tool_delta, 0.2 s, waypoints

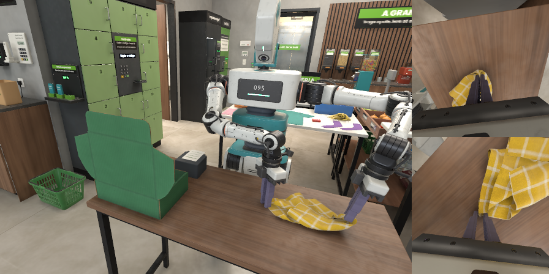R 244 544 709, 1 100 -1, 31 -1 -95, 17. L 473 490 574, -16 99 7, -40 0 -92, 3. Base. Camera 558, 1 36 93, 100 -2 0

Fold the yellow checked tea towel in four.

R499497503501499499494 L500500500500500500503 B500500500
